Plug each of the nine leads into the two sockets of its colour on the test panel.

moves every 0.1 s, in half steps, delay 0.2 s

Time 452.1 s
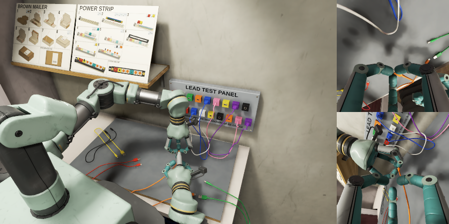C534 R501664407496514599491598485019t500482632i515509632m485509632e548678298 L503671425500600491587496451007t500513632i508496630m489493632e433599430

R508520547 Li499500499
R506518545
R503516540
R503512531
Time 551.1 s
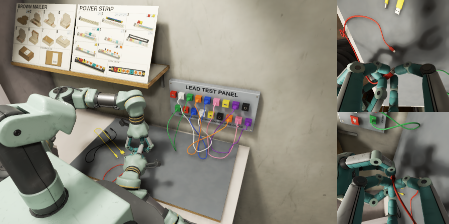C534 R461669424505527596464590477002t500489632i506508632m495502629e511685332 L462671429500600491505509599014t500513631i514493631m484494632e392609438

Rt500495500i506501500m493504502
Ri506500500m493505502
Rm495504503
Ri503499501m497503502
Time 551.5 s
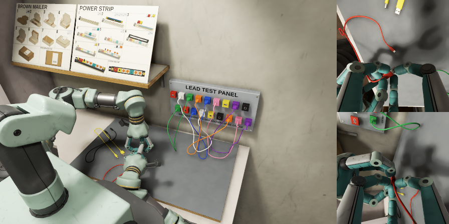C534 R461670424505527596464590477007t500486632i508509632m493503629e511685332 L462671429500600491505509599014t500513630i514493631m485494632e392609438

hold
Li495501497
hold
Rm499500500
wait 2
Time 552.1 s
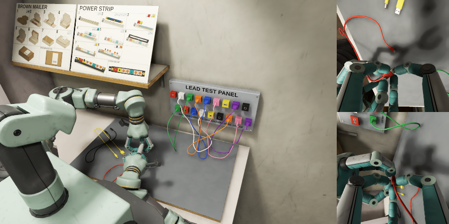C534 R461669424505527596464590476017t500483633i514508633m486508632e511685333 L462671429500600491505509599014t500513630i514493631m485494632e392609438

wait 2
Lm505500498
hold
R503498497
R505498497t500502500i498499500m501500500 Lt500500501
R505500497t500505500i496497500m504498500
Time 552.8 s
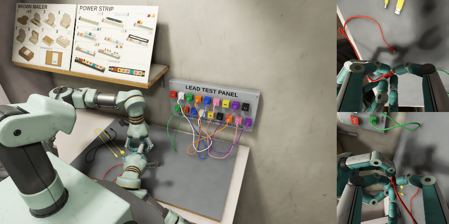C534 R461669424505527596464590476017t500483633i514508633m486508632e511685332 L462671429500600491505509599014t500513630i514493631m485494632e392609438

Rt500505500i496497500
Rt500505500i495497500m504498500
Rt500504500i499500499m504498500 Li494501497m504501498
Rt500501499i497499498m502499499
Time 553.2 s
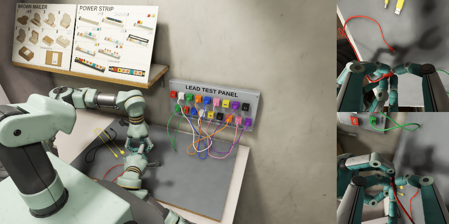C534 R462670424505527596464590476010t500487633i511506633m488507632e511685332 L462671429500600491505509599014t500513631i514493631m485494632e392609438

Rt500505496i491495493m508495494
Rt500509492i485491487m513492488 Lt500499499i495501497
Rt500511491i482490485m515491486
hold
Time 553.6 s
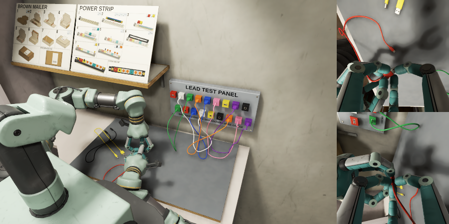C534 R462670424505527596464590476009t500488633i511507634m490506633e511685332 L462671429500600491505509599014t500514631i514493631m485494632e392609438

hold
Rt500512492i489486488m510495493 Li497501499m507500496
Ri491485490
hold
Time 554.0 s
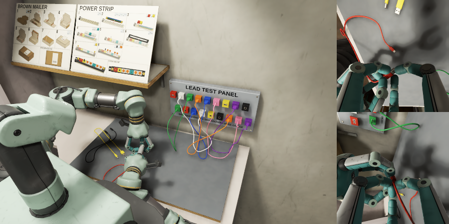C534 R462670424505527596464590477001t500490631i504509631m495502627e511685332 L462671429500600491505509599014t500513631i513494630m484495633e392609438

Ri491484489
Rt500508495i492491492m507497495 Lt500498499i496501499m508500496
Rt500502499i498497499m502499499 Lt500498498i495501498m509501495
Rt500499500i501500500m499500500 Lt500497498
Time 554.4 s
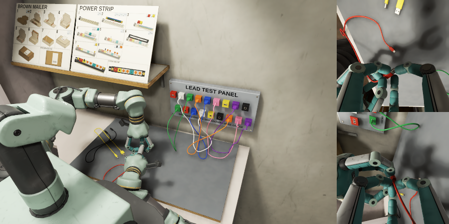C534 R462670424505527596464590476001t500490632i504509632m495502628e511685332 L462671429500600491505509599014t500513631i513494630m484495632e392609438

Rt500494500i508502500m493505502 Lt500498498
Rm492505502 Lt500500499i496500498m507500497
Ri507500500m492506503 Lt500501500
Rt500498501i505498501m493505504 Li495501497m505499498
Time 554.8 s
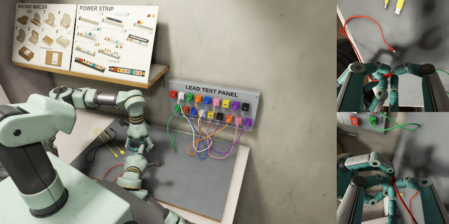C534 R462670424505527596464590477008t500486632i508511632m492504629e511685332 L462671429500600491505509599013t500512630i514494631m485495632e392609438

Li496500498m506500497
Rm498501501 Lm505500497
Rm501499500 Lt500501501i498499499m503499498
hold
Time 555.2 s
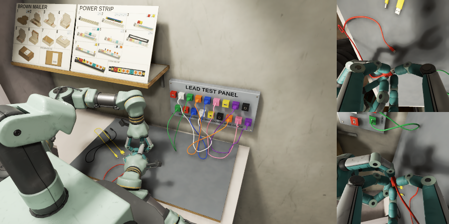C534 R462670424505527596464590477018t500483633i514509633m484509633e511685332 L462671429500600491505509599014t500513630i514494631m485495632e392609438

Li497500499m503499499
Lt500499500i496501498m504500498
Li495501498m505501498
Lt500498499i494502497m506501497
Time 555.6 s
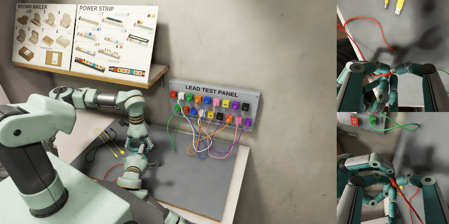C534 R462670424505527596464590477017t500483633i514509633m486508633e511685332 L462671429500600491505509599015t500514631i515493632m485494631e392609438

Rt500501500i499499500m501500500 Lt500501500i497500498m503500498
R501496496502500499500 Lt500501500
R499498496505500495500t500501500 Li496501498m504501498
R499500496513500489500 Li496500498m504500499
